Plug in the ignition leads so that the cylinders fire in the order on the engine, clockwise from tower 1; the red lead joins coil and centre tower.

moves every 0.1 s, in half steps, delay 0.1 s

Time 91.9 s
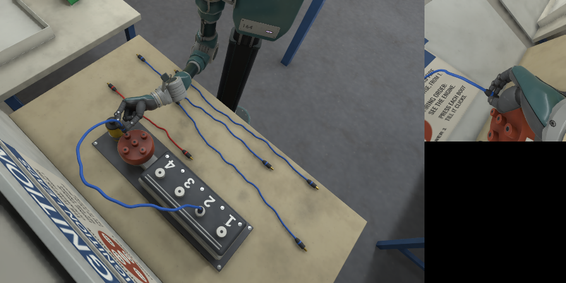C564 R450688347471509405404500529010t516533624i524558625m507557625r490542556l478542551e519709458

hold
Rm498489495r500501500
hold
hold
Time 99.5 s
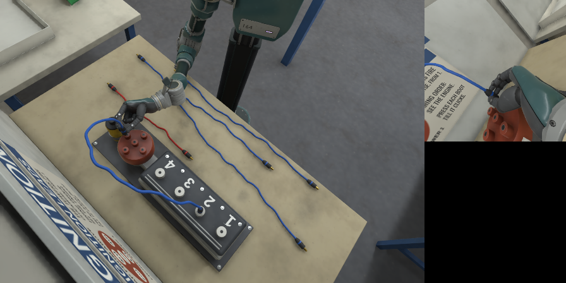C564 R450691347471507405404496529009t516534624i524558625m507558625r490543556l478542551e501707464

R504498505
R506500509
R506500509500500497500
R505498506
R504498505500500500500
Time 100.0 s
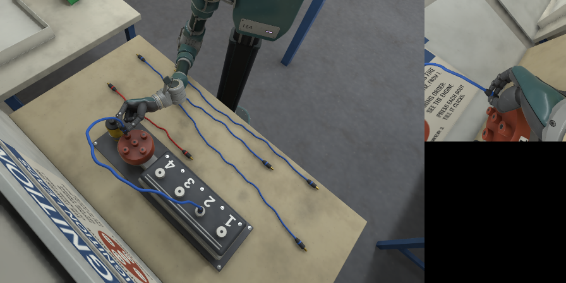C564 R450691348471507405404497529009t516534624i524558625m507558625r490543556l478542551e501707465

hold
hold
hold
R503502500
R501506498
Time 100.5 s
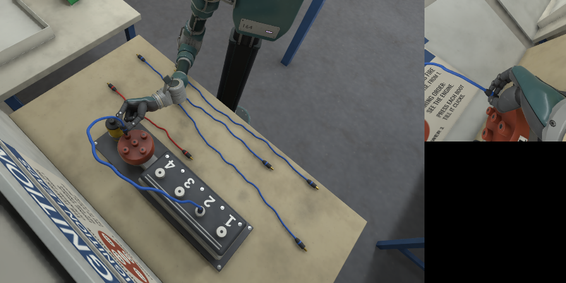C564 R450691349471507405404497529009t516534624i524558625m507558625r490543556l478542551e502707466

R501508498
R502506501
R502506501
R502506501
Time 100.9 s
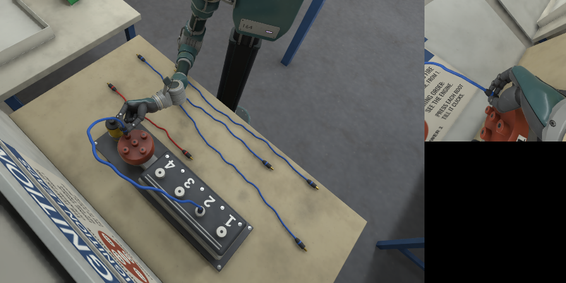C564 R450693348471507405404497529009t516534624i524558625m507558625r490543556l478542551e502707466

R502506501
hold
R502502501
hold
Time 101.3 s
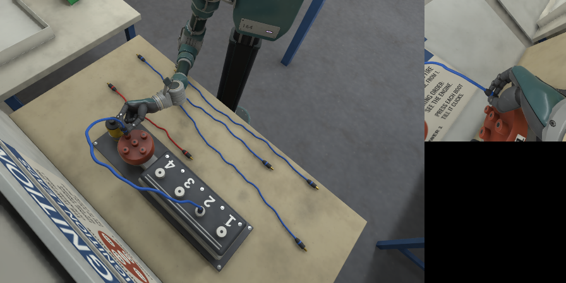C564 R450693348471507405404497529009t516534624i524558625m506558625r490543556l478542551e502707466

hold
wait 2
R502508501502500501500t502531485i497484493m499486492
R503518500503500502500t502532484i497483493m499485492
R504522501505500504500t502534483i496481492m498483492
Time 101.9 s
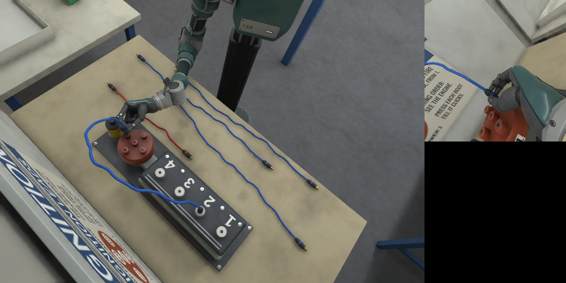C564 R450694348471507405404497529009t516534624i524558625m507557625r490543556l478542551e502707466

R504520501505500506500
R503520500506500505500m499484493
R504524498506500505500
R504524498t499533484i495479491m503487493
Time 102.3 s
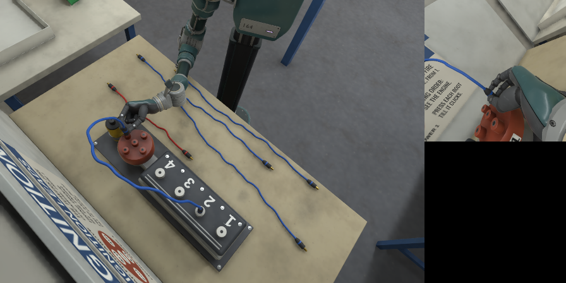C564 R451696349470508405405492529007t518535623i525559626m502555625r490543556l478542551e502706466

Rt500527487i497485494m501485491
R503512492504498498500t503513494i499489496m501490494
R505512494t502508497i500491496m500493496l501499501
R508508493t500503499i498493497m497496498r500499501
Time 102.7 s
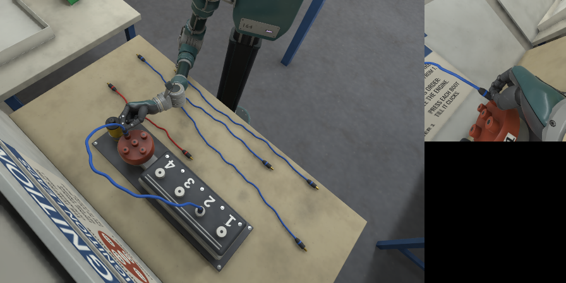C564 R450698350470509405405491529000t517549619i524554625m509552623r490543556l478542551e502706467

Rt500499501i498495498m498496499r500499502l501499502
Rt499493503i499497499m499498500r500499503l500499503
Ri499497500r500499504l500499503
R501502496500500500500l500499503
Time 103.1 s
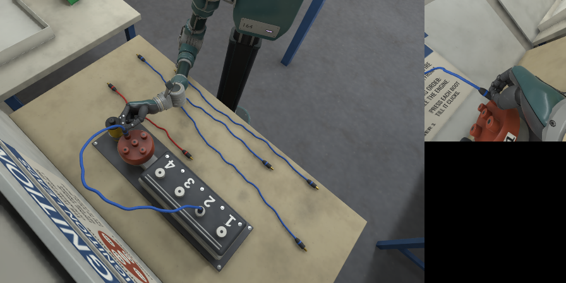C564 R451698350470509405405490529000t516548619i523555625m506553624r490542558l479541553e502706467

Rr500499502
hold
Rr500500501
Rl501500501
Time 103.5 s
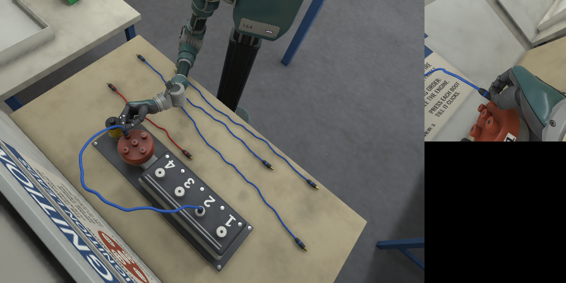C564 R450697350470509405405490529000t516547620i523555626m506552624r490541562l478540556e502706467

hold
hold
hold
hold
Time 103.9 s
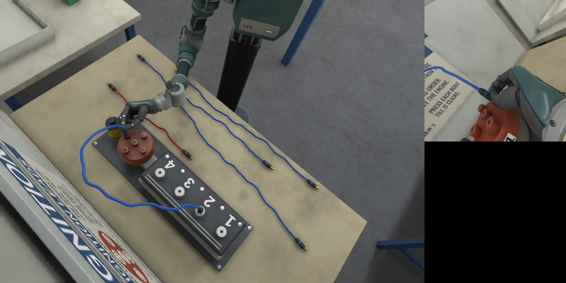C564 R450697350470509405405490529000t516547620i523555626m506552624r490541562l479540557e502706467

hold
R502498497m500499499
R501494498t499491503i500501499m500503500r500500501l500500501
R501490498t499485504i501508500m500510501r500500502l500500502
R503486500t499482504i501511500m500513501
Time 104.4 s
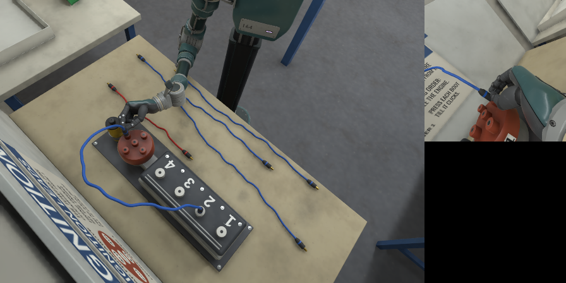C564 R450697350470509405405491529000t515545620i523555625m506554624r490541563l479540557e502706468

Rt500481504m500510501r500500502l500500502
Rt500485502i500505500
Rt500495501m500502500r500499501
Rt500501500r500499501
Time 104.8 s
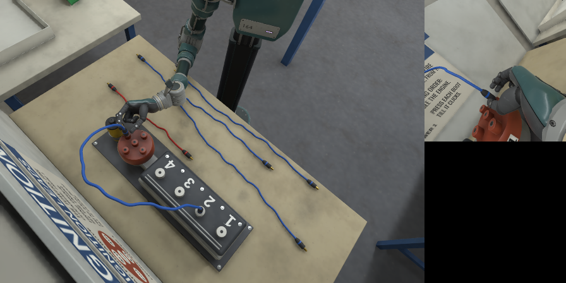C564 R450696350470509405405491529025t515526624i524566625m506566625r490541565l479540559e502706468

Rt500502500
R502498501
hold
hold
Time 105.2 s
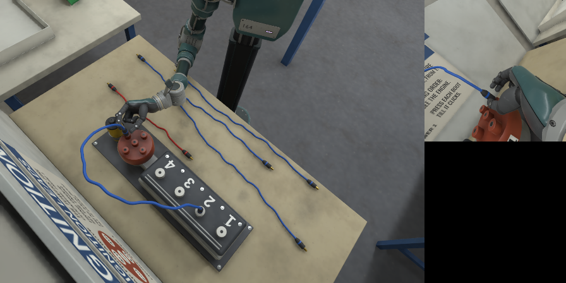C564 R450696350470509405405491529024t515527624i524566625m506566625r490540566l479540560e502706468

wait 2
R502496494499500494500
R502494487497500490500
R503492482497498488500e489502482
R503494485497498488500e481500486
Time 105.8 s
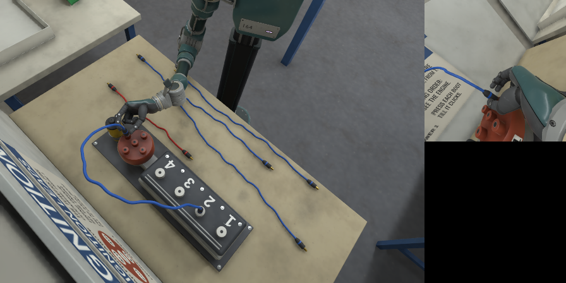C564 R450695348471509405404495529024t515527624i524566625m506566625r490540566l479540560e502707466

R501494491e483498493
R501496498500500497500
hold
Rt500503500i500497500m500497500
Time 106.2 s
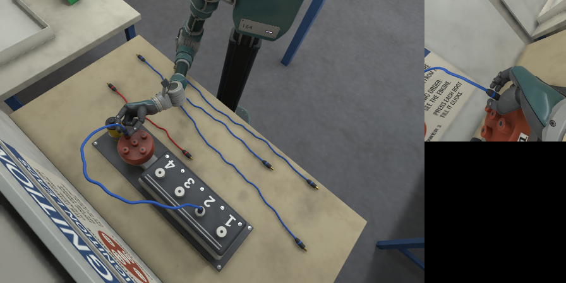C564 R450694346472510405404500528024t515527624i524566625m506566625r490540566l479540560e499706464

Rt500505500i500495500m500495500
Rt500505500i500495500m500495500
Rt500505500i500495500m500495500
Rt500500499i500495500m500495500
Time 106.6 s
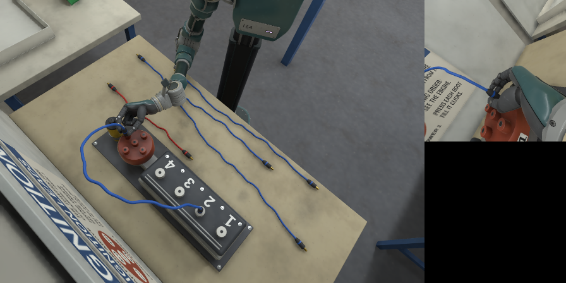C564 R450694346472510405404500528015t515531625i524561625m506562625r490540566l479540560e499706464

Rt500501500i500499500m500499500
Rt501512496i499496498m500495497r500500499l500500499
Rt502524492i498492496m499491495r500500497l500500497
Rt503529488i497487495m499487493
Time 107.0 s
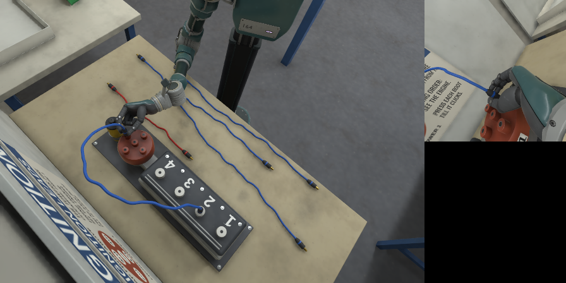C564 R450694346472510405404500528013t515532624i524560625m507560625r490540565l479540559e499706464

Rr500500497l501500497
R503500502t503526489r500500497l501501498
Rr500500497l501501498
Rr500500497l500500498
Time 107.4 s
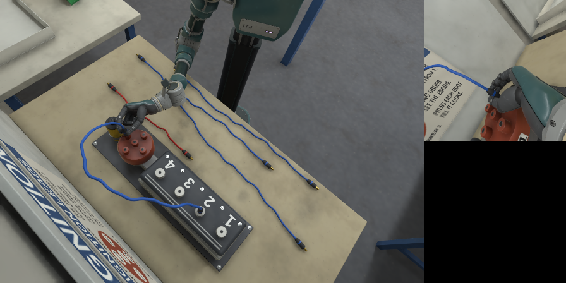C564 R450694346472510405404500528011t515534624i523560625m506560625r490540561l479540555e499706464

hold
Rr500501497l500500498
hold
hold
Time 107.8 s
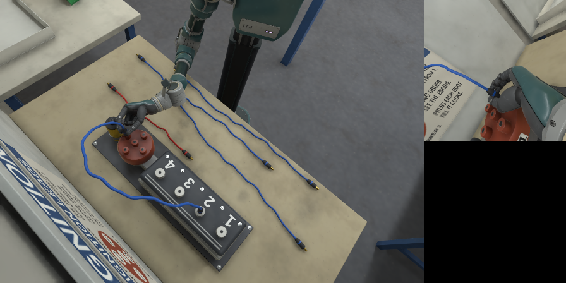C564 R450694346472510405404500528011t515534624i523560625m506560625r491540558l479540553e499706464

R503506502t503531486i498484493m499484492r499501499l500501498
R503514502503500502500t503532485i498483493m499483491
R505522504505500504500r499501499
R506524502506500505500t502533484r500501499
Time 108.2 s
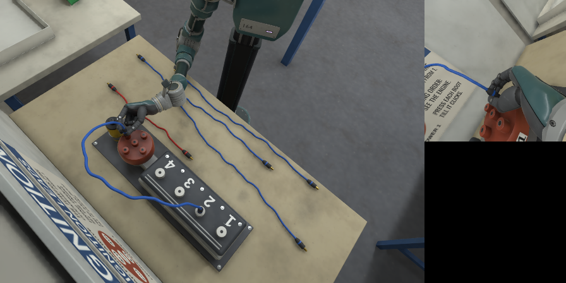C564 R450695346472510405404498528010t517534624i525559625m508560625r490541557l478541551e500706464

R506524502506500505500r500502499
R506524502508500503500
R506520502506500502500
Rt501533484m496483492
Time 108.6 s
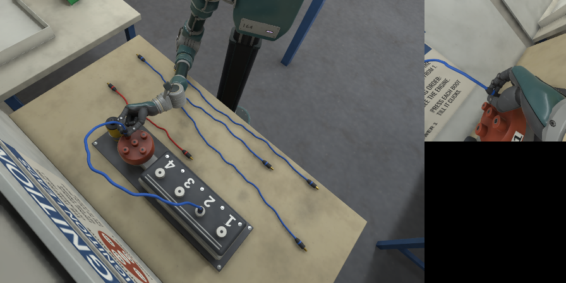C564 R451697346471511405404494528010t519535624i525560625m509560625r490543556l478541551e500706464

hold
hold
hold
hold
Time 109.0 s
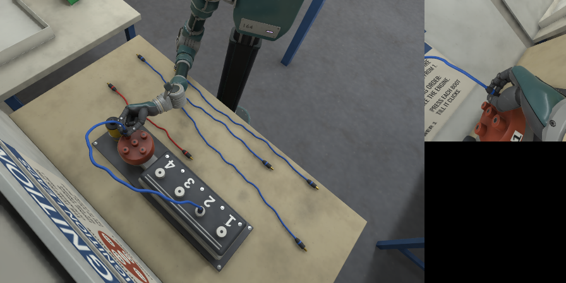C564 R451697346471511405404493528010t520536623i526561625m506561626r490543556l478541551e500706464

hold
R502502501501500498500t499517494i497490497m499491496
R502502504t499500500i500499500m500499500
R504500505503500500500t500499500i500501500m500501500
R505496504t500499500i500502500m500502500
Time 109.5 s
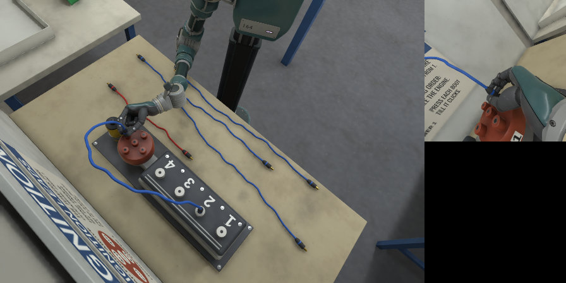C564 R451697347471512405404494528013t520534624i526562626m506562626r490543556l478541551e500706465

R505490506t500499499i500502499m500502499
R506486509t500498499i500502499m500502499
R509486519t498494500i499504500m500504500r500498504l500500502
R510488527t497495501m500503500r500499504l500499503
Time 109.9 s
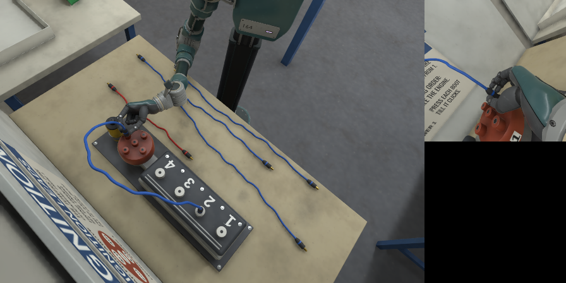C564 R451695348471513405404493528018t520532623i526565625m506565625r490543556l478541551e499706466

R512486538t496495501i499502500m500502500r500497504l501497504
R516478546t497496501i499502500m500502500r500499505l501498505
R517464552m500502500r500499505
R518452550t499497500m500502500r500500504l500500503
